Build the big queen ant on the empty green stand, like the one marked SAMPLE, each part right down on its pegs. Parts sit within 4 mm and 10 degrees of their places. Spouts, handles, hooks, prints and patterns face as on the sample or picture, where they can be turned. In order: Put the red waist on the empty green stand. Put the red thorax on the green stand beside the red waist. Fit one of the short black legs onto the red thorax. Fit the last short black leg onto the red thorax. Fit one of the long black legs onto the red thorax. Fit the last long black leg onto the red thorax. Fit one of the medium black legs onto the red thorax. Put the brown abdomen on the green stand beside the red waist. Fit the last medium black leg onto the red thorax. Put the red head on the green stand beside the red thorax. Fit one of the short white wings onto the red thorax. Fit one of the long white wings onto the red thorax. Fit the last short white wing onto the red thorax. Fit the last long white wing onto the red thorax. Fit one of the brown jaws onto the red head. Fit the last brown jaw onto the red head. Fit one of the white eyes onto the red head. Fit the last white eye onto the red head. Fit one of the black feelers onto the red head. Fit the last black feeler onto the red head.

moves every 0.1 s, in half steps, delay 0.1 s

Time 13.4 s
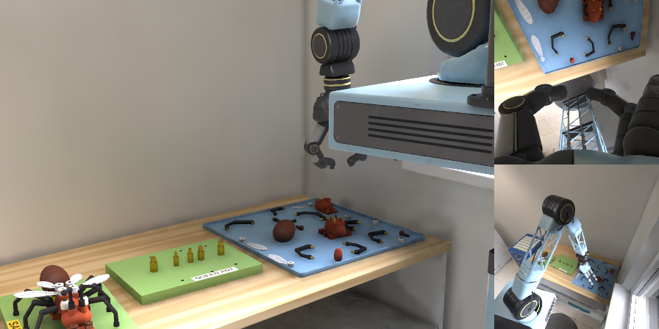C513 R554587609507600502596493527030t500472658i530624657m500526660r470624657e559408570

R500544500e500544500
R502544499e500544500
R500542500e500542500
R500540500e500542500
R500540500e502540499
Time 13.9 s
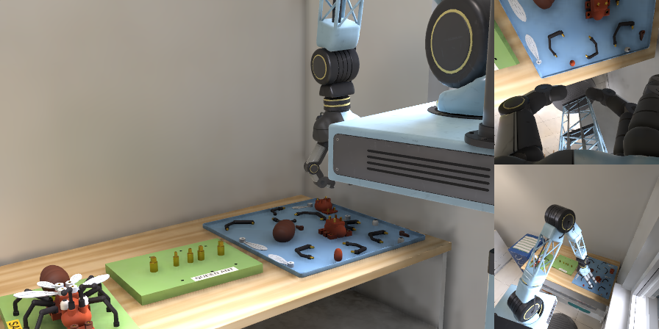C513 R554598609507600502596493527030t500472658i530624657m500526660r470624657e559419570

R500542500e500544500
R500544500e498544501
R500542500e500542500
R500542500e500542500
R500540500e499542498
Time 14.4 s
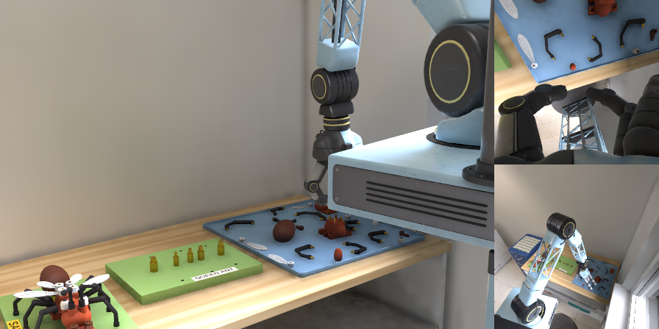C513 R554609609507600502596493527030t500472658i530624657m500526660r470624657e559430570

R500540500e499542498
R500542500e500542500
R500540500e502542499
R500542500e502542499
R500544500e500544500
